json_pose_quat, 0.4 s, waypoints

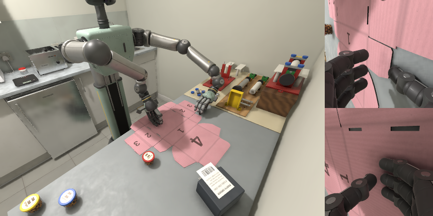R 534 -48 23, 62 -2 -78, -78 3 -62, 4, tips 0 -12 145, 23 10 147, 0 10 146, -23 9 147. L 671 190 31, -3 -82 -58, 2 58 -82, 27, tips 0 22 144, 23 -22 146, 0 -23 147, -23 -23 147. Base. Camera 1010 -503 613, -56 58 -59, 74 68 -4
{"right": {"position": [0.534, -0.048, 0.023], "rotation": [0.229, -0.657, 0.678, -0.237], "gripper": 0.004, "thumb": [0.000, -0.012, 0.145], "index": [0.023, 0.010, 0.147], "middle": [0.000, 0.010, 0.146], "ring": [-0.023, 0.009, 0.147]}, "left": {"position": [0.671, 0.190, 0.031], "rotation": [0.008, -0.013, -0.888, 0.459], "gripper": 0.027, "thumb": [0.000, 0.022, 0.144], "index": [0.023, -0.022, 0.146], "middle": [0.000, -0.023, 0.147], "ring": [-0.023, -0.023, 0.147]}, "base": [0.000, 0.000, 0.000]}

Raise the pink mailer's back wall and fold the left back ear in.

{"right": {"position": [0.532, -0.048, 0.010], "rotation": [0.225, -0.657, 0.680, -0.235], "gripper": 0.018, "index": [0.023, 0.023, 0.150], "middle": [0.000, 0.024, 0.150], "ring": [-0.023, 0.023, 0.151]}, "left": {"position": [0.671, 0.182, 0.030], "rotation": [0.009, -0.012, -0.888, 0.459], "gripper": 0.032, "thumb": [0.000, 0.027, 0.146], "index": [0.023, -0.023, 0.147], "middle": [0.000, -0.022, 0.147]}}
